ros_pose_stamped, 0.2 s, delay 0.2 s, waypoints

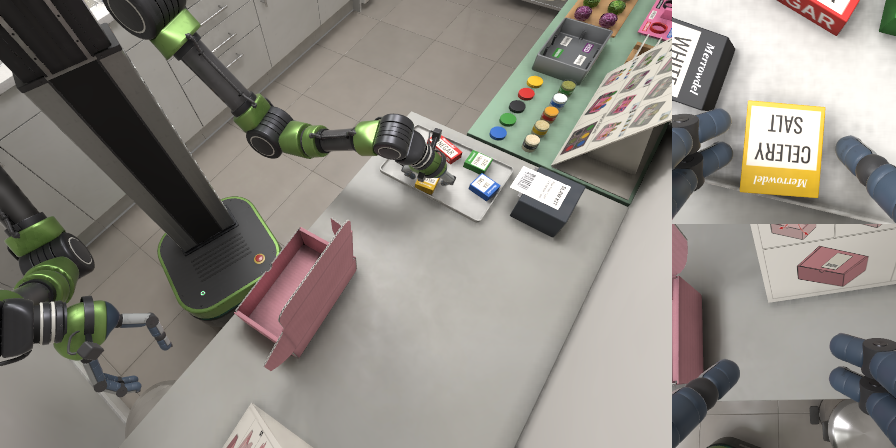R 664 -101 214, 49 22 -84, 38 -92 -2, 56, tips 0 -37 145, 12 36 146, -12 36 146. L 558 618 34, -19 34 -92, 88 48 -1, 64, tips 0 41 145, 12 -41 147, -12 -40 147. Base. Camera 961 151 844, -46 21 -87, 55 83 -9
right_pose: {position: {x: 0.6640, y: -0.1007, z: 0.2142}, orientation: {x: -0.942, y: -0.184, z: -0.273, w: 0.062}}
right_gripper: {position: 0.0557}
right_thumb: {thumb_x: 0.0000, thumb_y: -0.0367, thumb_z: 0.1451}
right_index: {index_x: 0.0115, index_y: 0.0364, index_z: 0.1464}
right_middle: {middle_x: -0.0115, middle_y: 0.0359, middle_z: 0.1465}
left_pose: {position: {x: 0.5585, y: 0.6176, z: 0.0344}, orientation: {x: -0.501, y: -0.842, z: -0.100, w: 0.173}}
left_gripper: {position: 0.0645}
left_thumb: {thumb_x: 0.0000, thumb_y: 0.0414, thumb_z: 0.1455}
left_index: {index_x: 0.0115, index_y: -0.0407, index_z: 0.1467}
left_middle: {middle_x: -0.0115, middle_y: -0.0397, middle_z: 0.1469}
base: {forward: 0.0000, left: 0.0000, turn_left: 0.000}

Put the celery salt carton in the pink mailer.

right_pose: {position: {x: 0.6636, y: -0.1001, z: 0.2139}, orientation: {x: -0.942, y: -0.182, z: -0.276, w: 0.062}}
right_gripper: {position: 0.0555}
right_thumb: {thumb_x: 0.0000, thumb_y: -0.0369, thumb_z: 0.1451}
right_index: {index_x: 0.0115, index_y: 0.0365, index_z: 0.1464}
right_middle: {middle_x: -0.0115, middle_y: 0.0362, middle_z: 0.1467}
left_pose: {position: {x: 0.5589, y: 0.6176, z: 0.0271}, orientation: {x: -0.498, y: -0.845, z: -0.100, w: 0.169}}
left_gripper: {position: 0.0652}
left_thumb: {thumb_x: 0.0000, thumb_y: 0.0423, thumb_z: 0.1454}
left_index: {index_x: 0.0115, index_y: -0.0412, index_z: 0.1464}
left_middle: {middle_x: -0.0115, middle_y: -0.0401, middle_z: 0.1469}
base: {forward: 0.0003, left: 0.0004, turn_left: 0.000}
